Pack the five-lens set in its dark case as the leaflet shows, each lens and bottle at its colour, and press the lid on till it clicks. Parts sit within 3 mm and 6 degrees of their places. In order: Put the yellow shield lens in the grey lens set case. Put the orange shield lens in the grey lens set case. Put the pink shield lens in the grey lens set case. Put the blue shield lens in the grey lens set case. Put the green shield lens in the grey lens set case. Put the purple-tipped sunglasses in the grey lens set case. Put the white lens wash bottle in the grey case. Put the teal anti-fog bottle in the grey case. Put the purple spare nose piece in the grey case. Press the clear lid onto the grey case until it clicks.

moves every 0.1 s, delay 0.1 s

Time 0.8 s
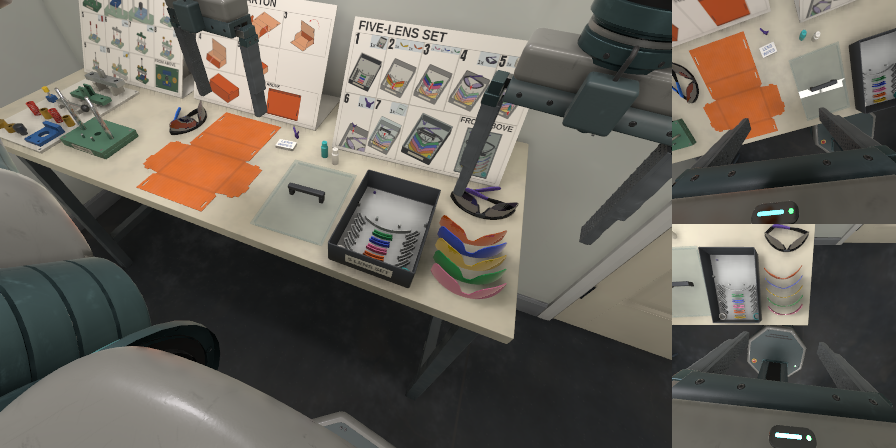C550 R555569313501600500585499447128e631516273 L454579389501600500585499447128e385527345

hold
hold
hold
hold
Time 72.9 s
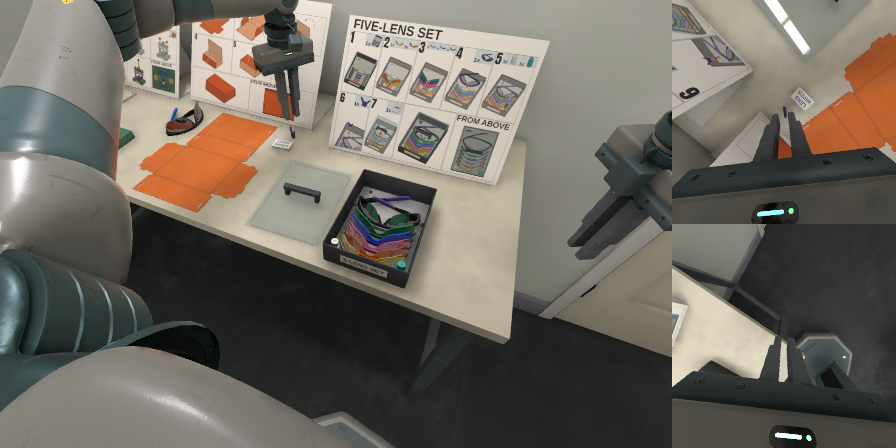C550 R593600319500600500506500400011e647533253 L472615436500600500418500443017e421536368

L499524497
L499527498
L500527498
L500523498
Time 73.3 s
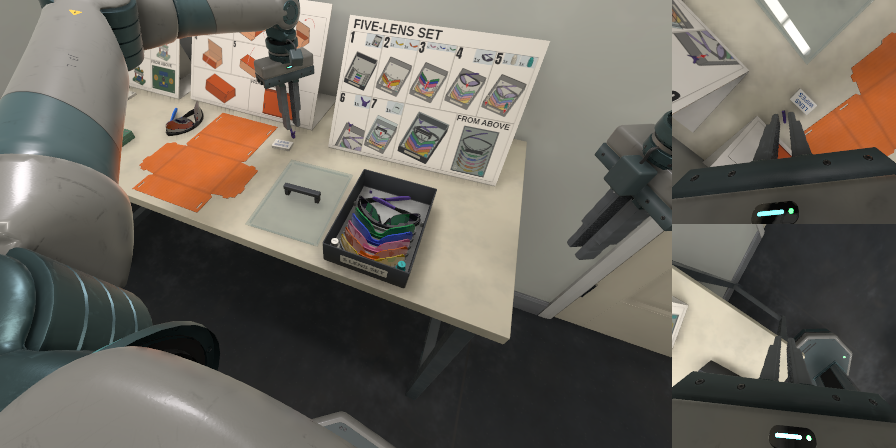C550 R593600319500600500506500400011e647533253 L472623435500600500418500443017e421539368

L501515499
hold
hold
hold
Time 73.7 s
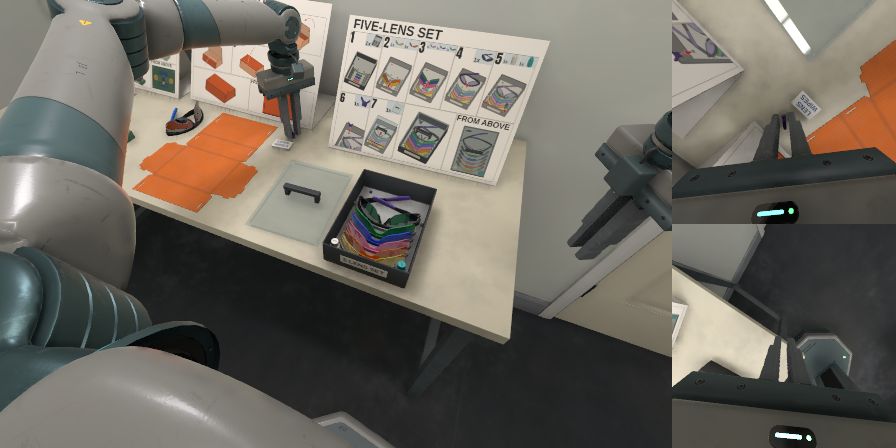C550 R593600319500600500506500400011e647533253 L472629435500600500418500443017e421542369

L500498498500500500483
hold
hold
hold
L500496499e504496500
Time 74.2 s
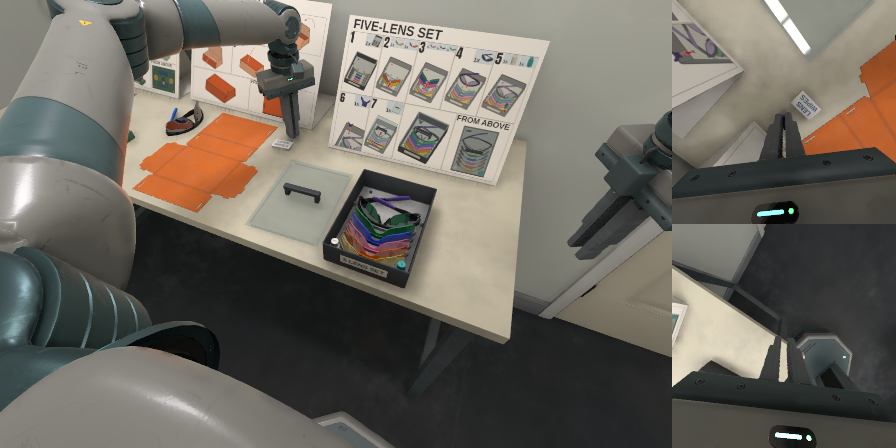C550 R593600319500600500506500400011e647533253 L472629435500600500418500443006e421542369

L500484499
L500468499
L501450498
L503440495500499500500
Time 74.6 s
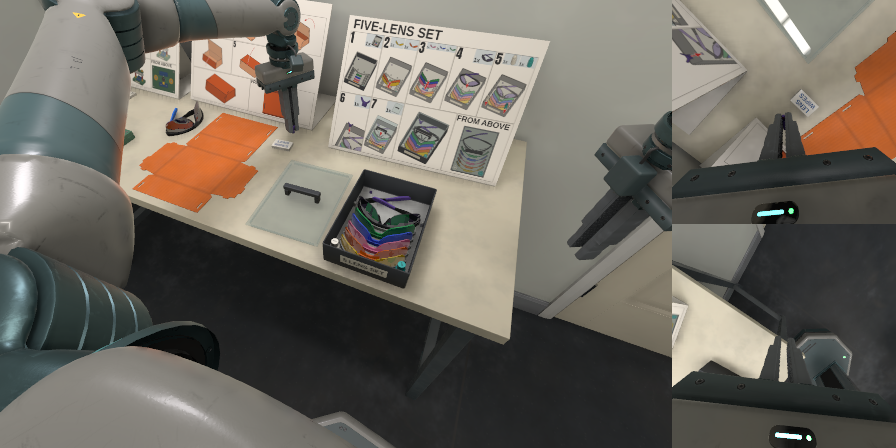C550 R593600319500600500506500400011e647533253 L472623435500600500418500443006e421540368

L514446482500496500500e500475496
L527460468500492500500e500475495
L538479455500488500500
L545491449499486500500
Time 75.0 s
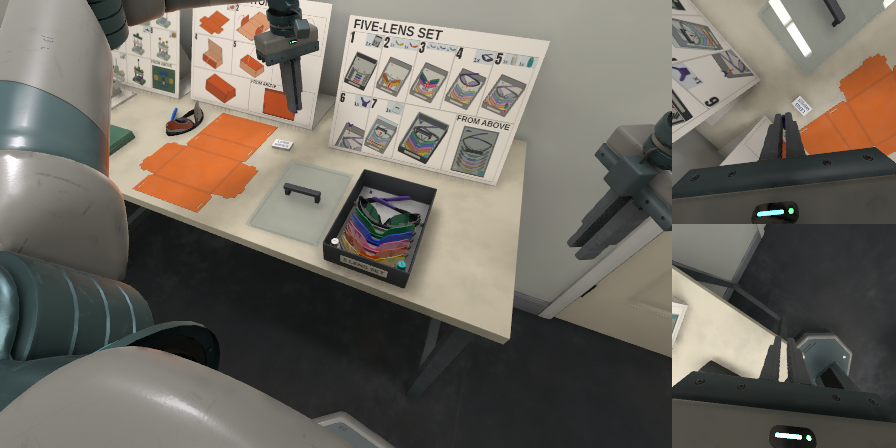C550 R593600319500600500506500400011e647533253 L477606429500600501421501439006e419531366

L547499446499486500500
L548501445499486500500e515492503
L548502444499486500500e518490503
L548502444499485500500e523489504
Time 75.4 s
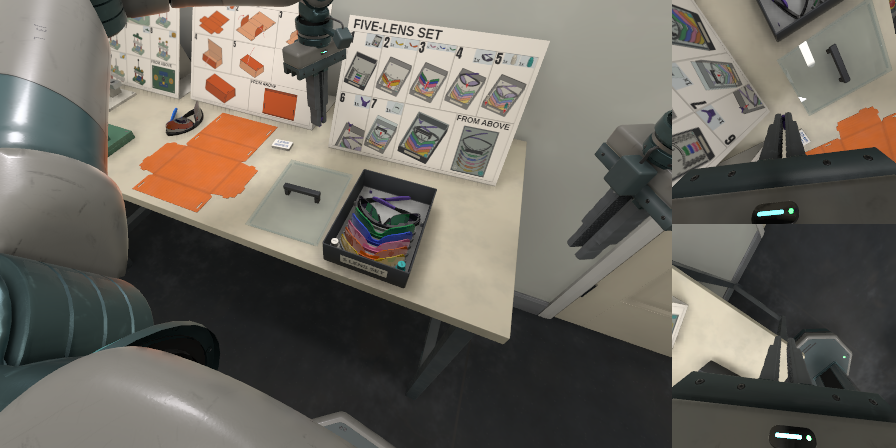C550 R593600319500600500506500400011e647533253 L493606412500600501432500426006e421528366

L548502445499485499500e528490505
L548502445499485499500e531491505
L548503446499486499500e534492505
L545506448499486500500e536493505
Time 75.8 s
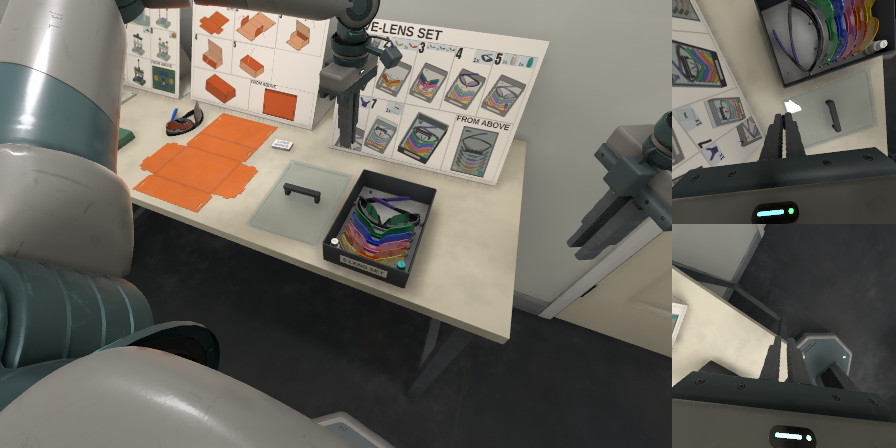C550 R593600319500600500506500400011e647533254 L509607393500600501446500416006e428523367

L535513460499487500500
L522519473500489500500
L510517487
L503509494500497499500
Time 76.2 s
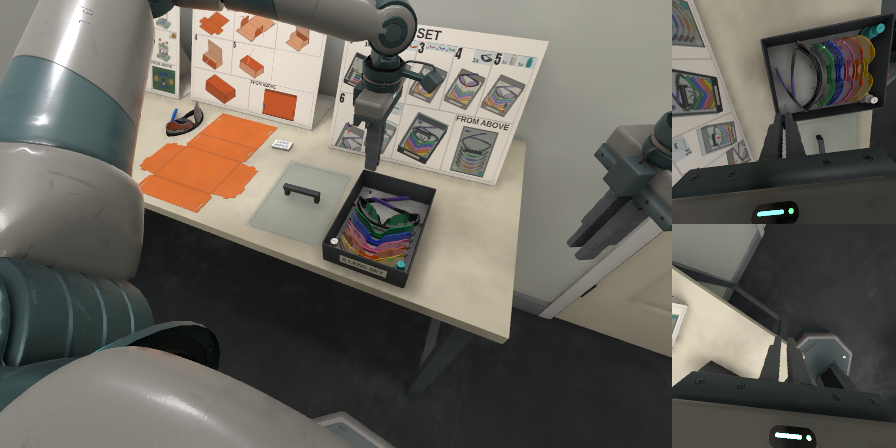C550 R593600319500600500506500400011e646533254 L520612381499600500459500409006e438522369

hold
hold
hold
hold
hold
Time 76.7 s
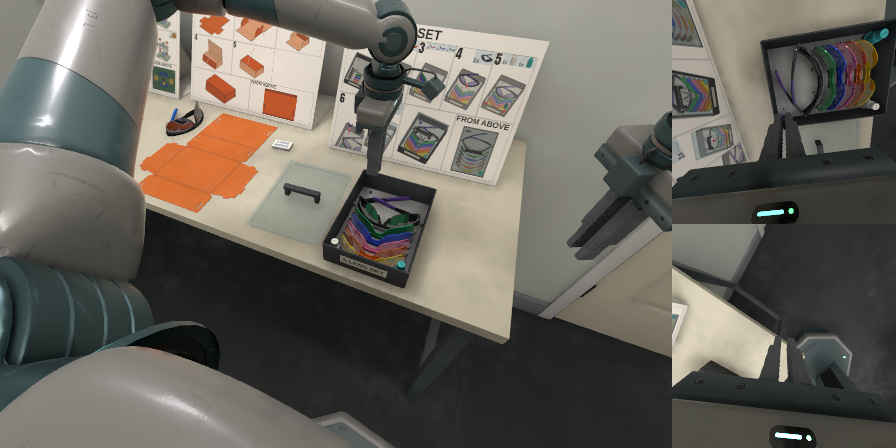C550 R593600319500600500506500400011e646533254 L521613380500600500460500408006e439523369

hold
L499499500
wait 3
L500509499
L500520499
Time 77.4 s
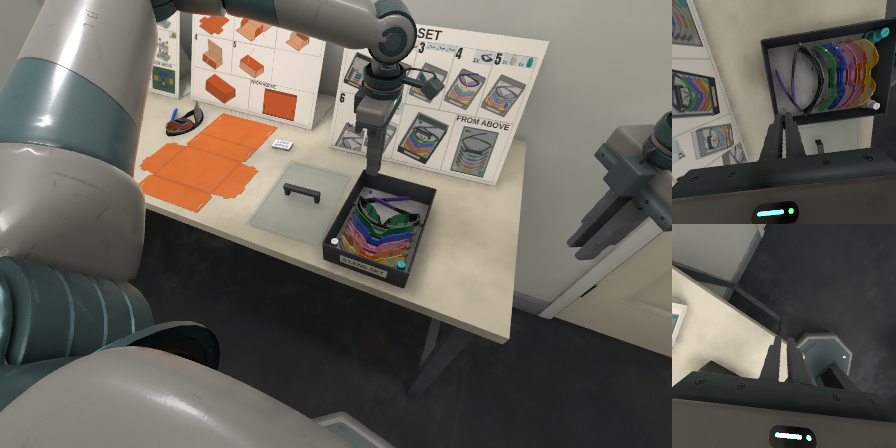C550 R593600319500600500506500400011e646533254 L521613380500600500460500408006e439523369

L500529499
L500530500e507514504
L499525499
L499518499
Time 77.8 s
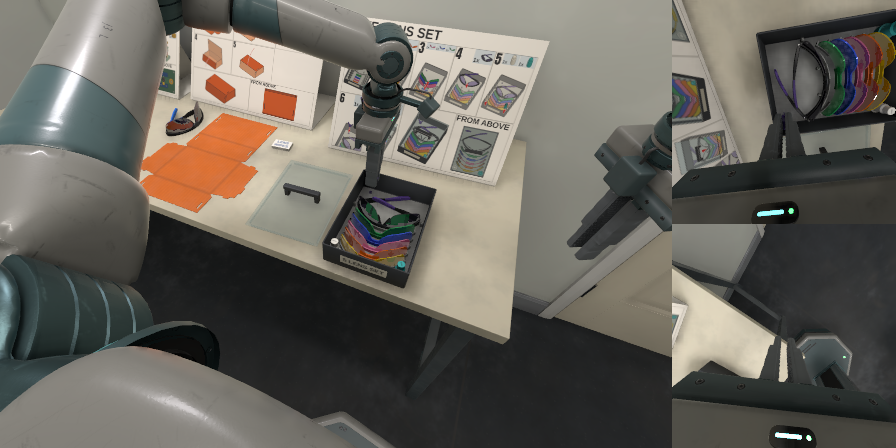C550 R593600319500600500506500400011e646533253 L521623380500600500460500408006e440527370

L500512499
L500510499
L500506499
hold
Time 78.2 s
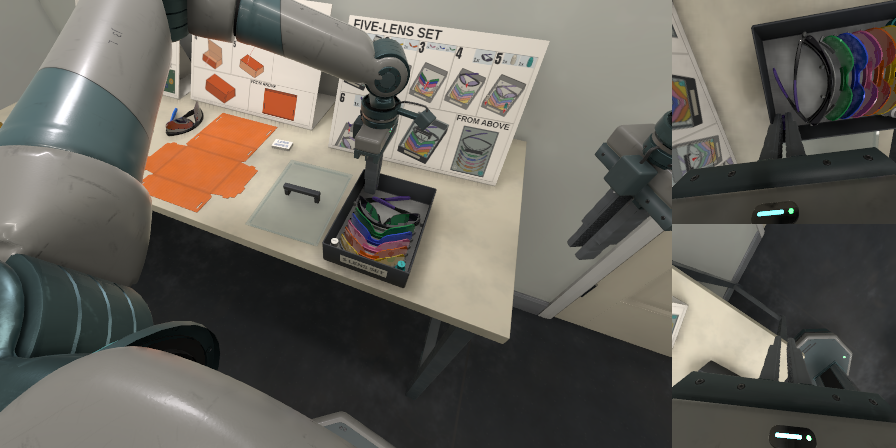C550 R593600319500600500506500400011e646533254 L521627380500600500460500408006e441530371

hold
L500500499500500500510
L500500499500500500503
L500497499
L500486500
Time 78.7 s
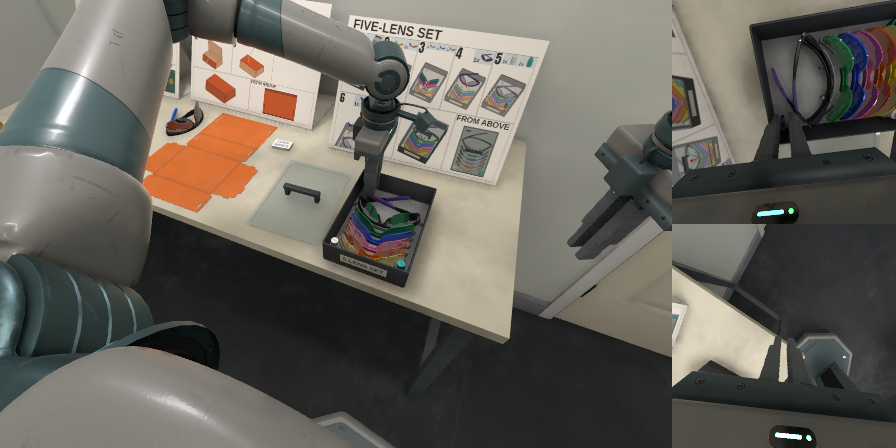C550 R593600319500600500506500400011e647533254 L521628380500600500460500408016e441530371

L499470499
L496452498e492478494
L490443497500500500511e486472491
L473453496500499500500
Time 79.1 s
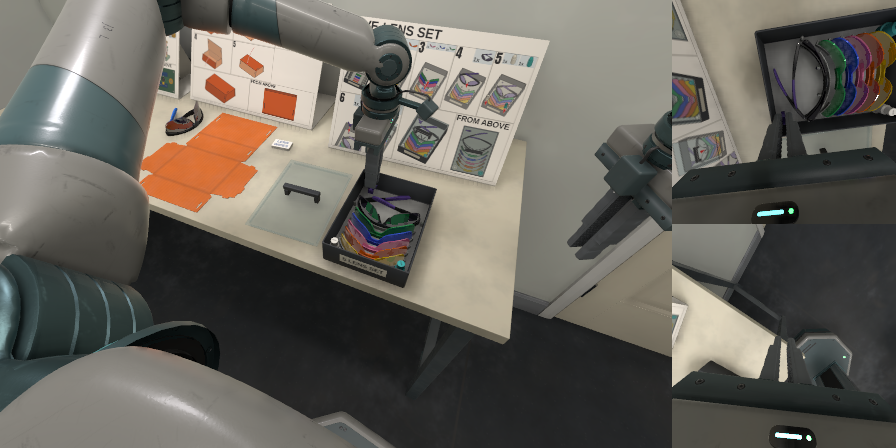C550 R593600319500600500506500400011e646533253 L520622380500600500460500408009e439526370

L454471494500499500510
L438490493500498501500
L432499493500498501509
L431505492e436512481
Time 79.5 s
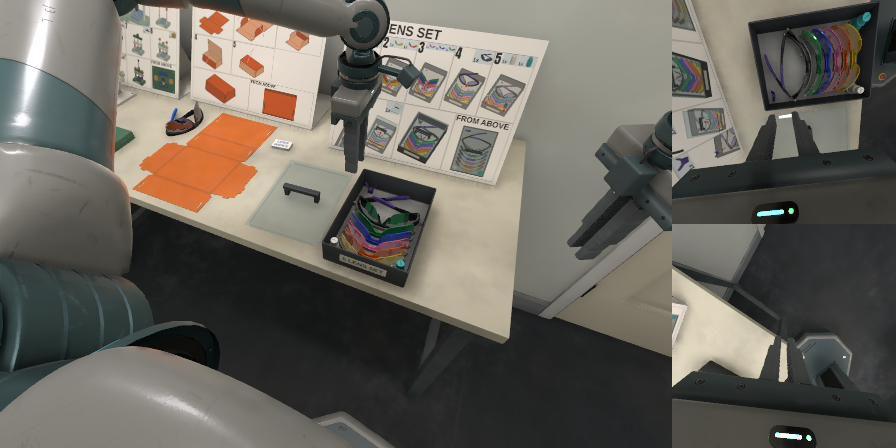C550 R593600319500600500506500400011e646533254 L508608379500600501461501408030e425521366

L435508492500498500500
L450515493
L469519495499498501500
L486517497499499501500
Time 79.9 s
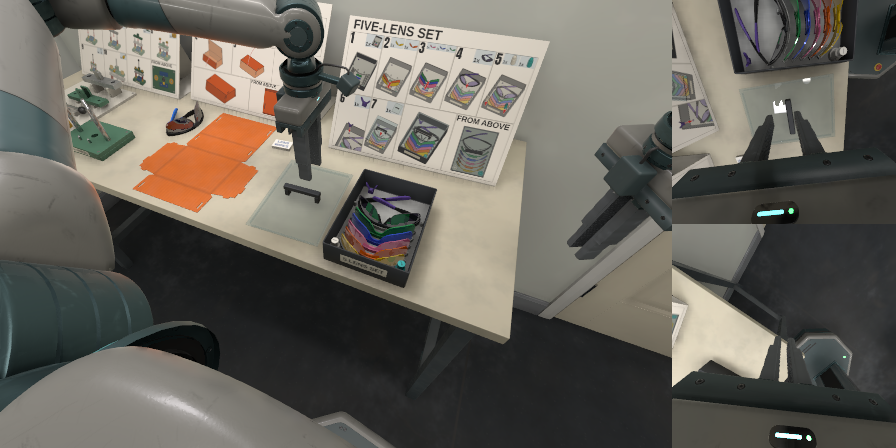C550 R593600319500600500506500400011e647533254 L486611377501600501464501407039e404527359

hold
L499502499
hold
hold
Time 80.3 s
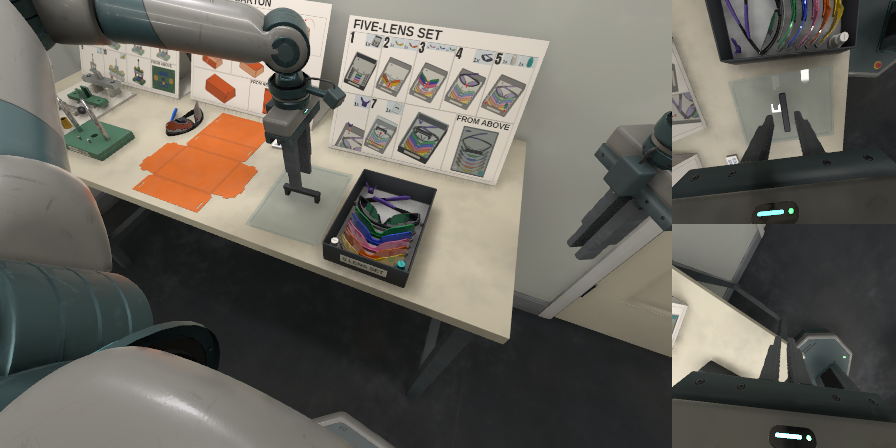C550 R593600319500600500506500400011e647533254 L482615376500600500464500407039e401529358

hold
L500507498
L500515498
L499523497
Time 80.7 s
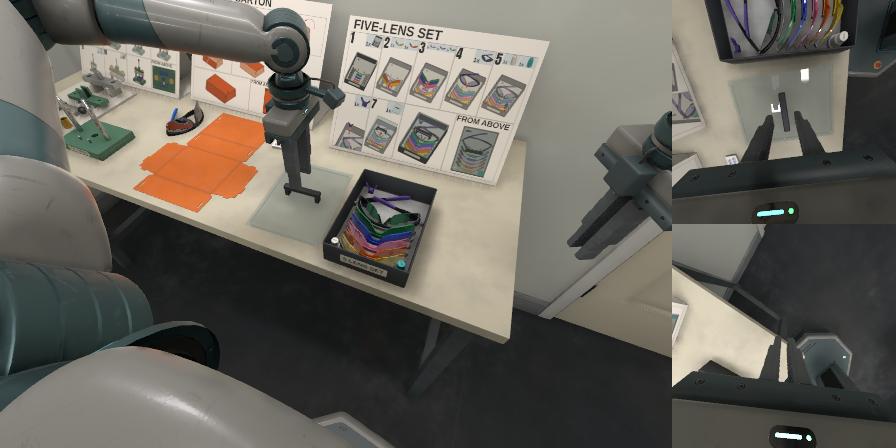C550 R593600319500600500506500400011e647533254 L482616376500600500464500407039e401530358

L500526498
L500526498e503517505
L500523499e504517505
L500515499e501513503
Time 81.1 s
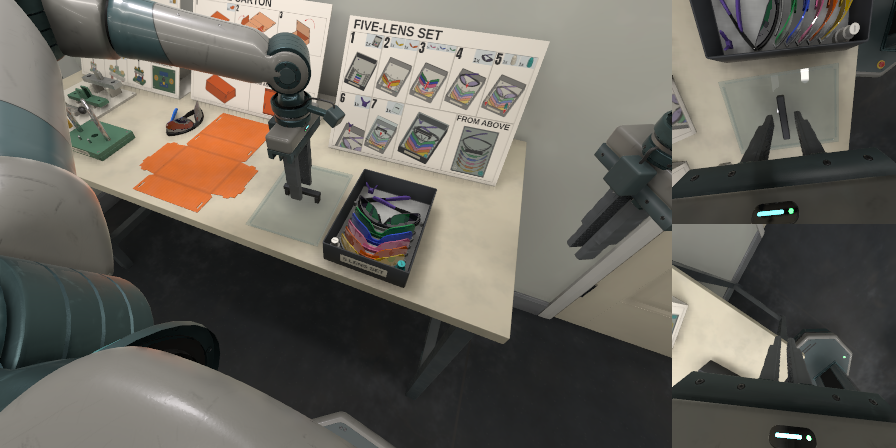C550 R593600319500600500506500400011e647533254 L482624376500600500464500407039e402534360

hold
hold
hold
hold
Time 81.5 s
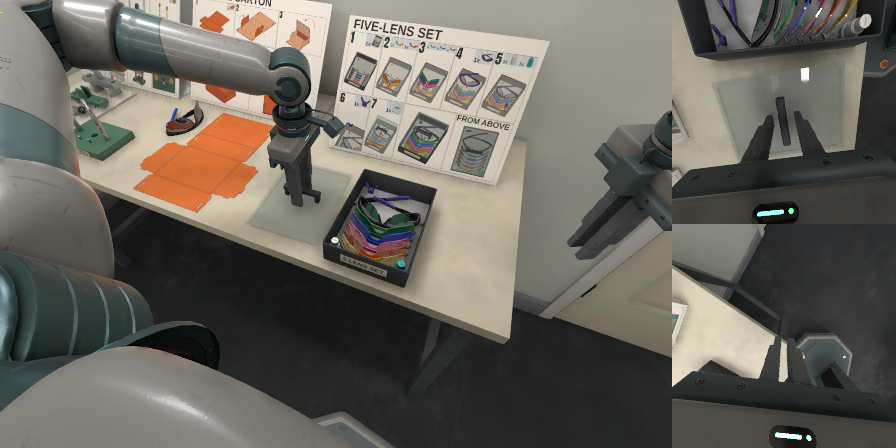C550 R593600319500600500506500400011e647533254 L482628376500600500464500407039e402537360

hold
L500499499500500500461
hold
hold
hold
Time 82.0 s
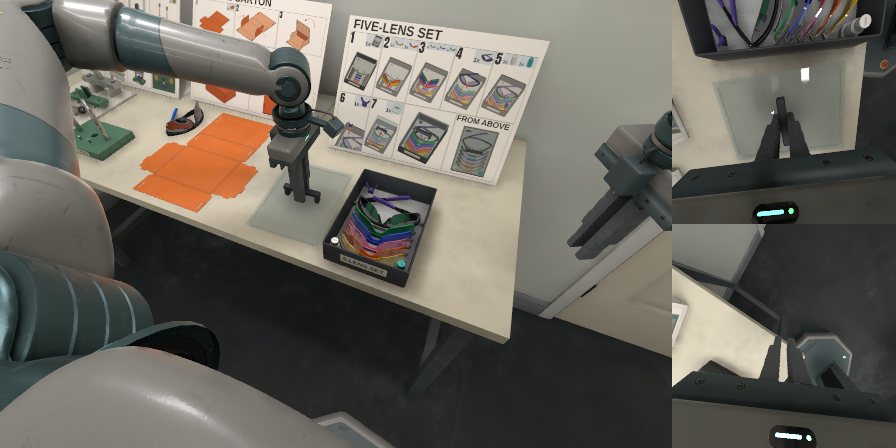C550 R593600319500600500506500400011e647533254 L482628376500600500464500407014e402537360

L500492499
L500479499
L501461499
L501445498
L509441494e506475498
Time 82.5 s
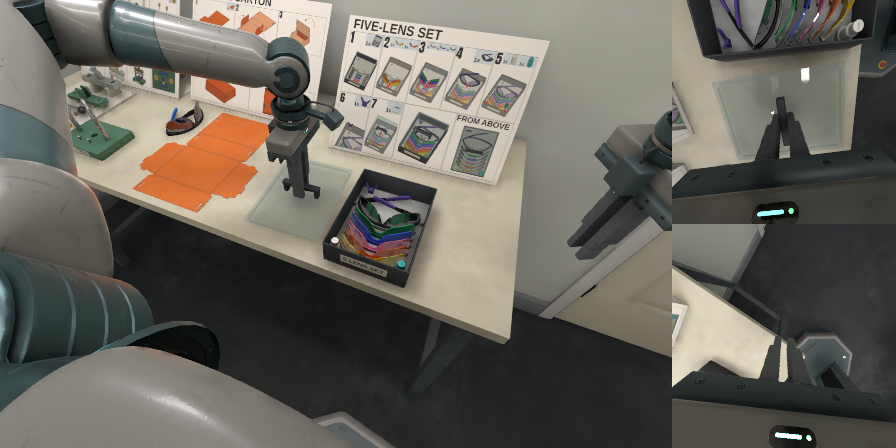C550 R593600319500600500506500400011e647533253 L482623376500600500465500406014e401535359

L523449486500501501500e522472505
L540466478500501502500e539471513
L552484471500502502500
L558496468500502502500
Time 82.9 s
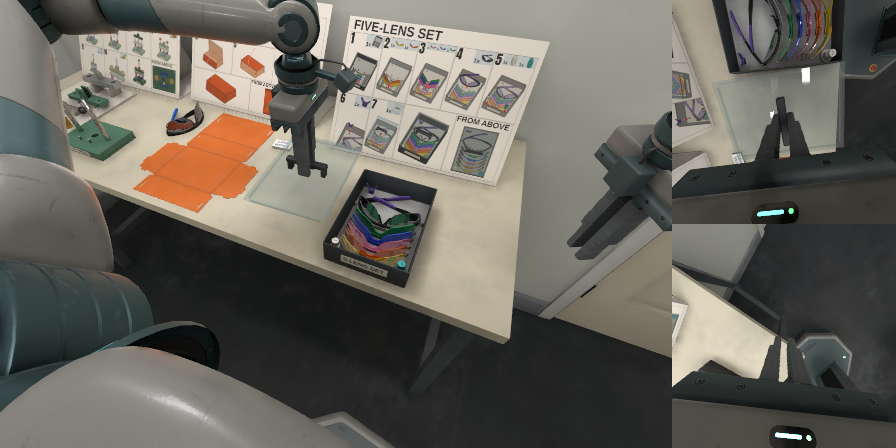C550 R593600319500600500506500400011e647533254 L488606373500600500464500407014e406527360

L560501466499502502500
L560502466e569487516
L559503466499502501500e571488512
L552507470e563493508
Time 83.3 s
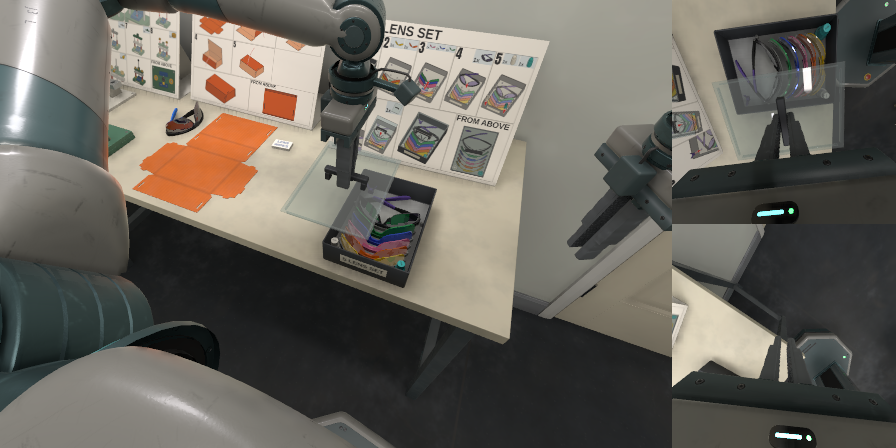C550 R593600319500600500506500400011e647533254 L508606362496600500462498407014e427521366

L538513478500502501500
L522513487
L509509494
hold
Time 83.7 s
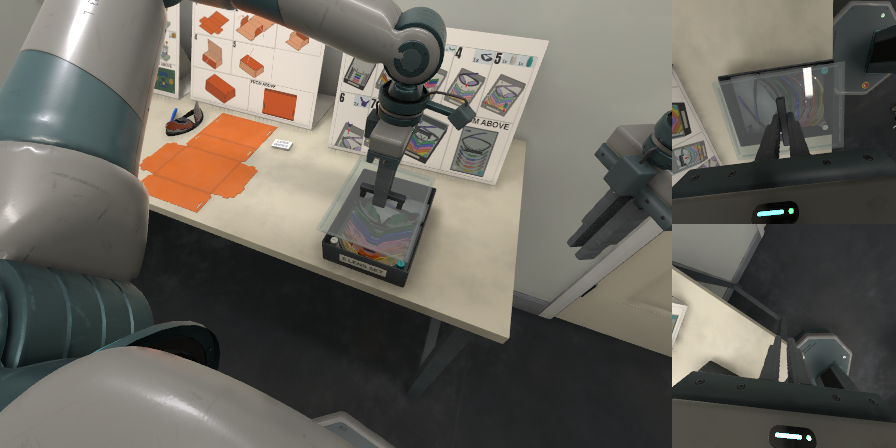C550 R593600319500600500506500400011e646533254 L522609354495600500460497408014e445519368

hold
hold
hold
L500503500
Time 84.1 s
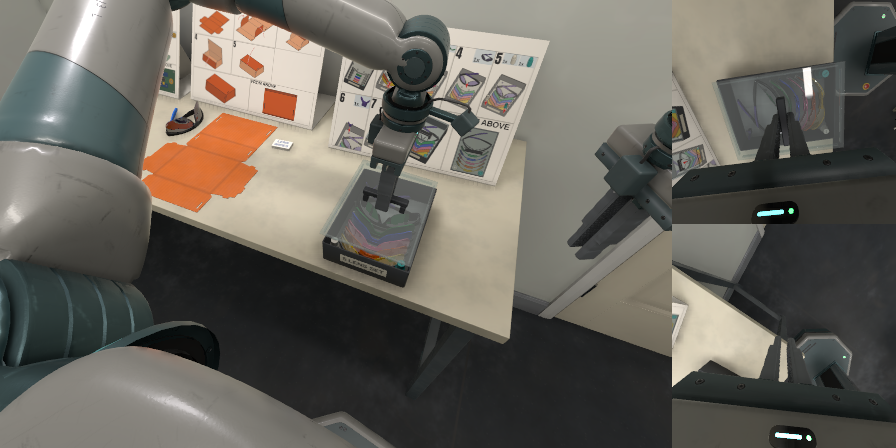C550 R593600319500600500506500400011e646533254 L523611354495600500460498408014e446520369

L500508500
L500510500499501500500
L501508500
L502504500
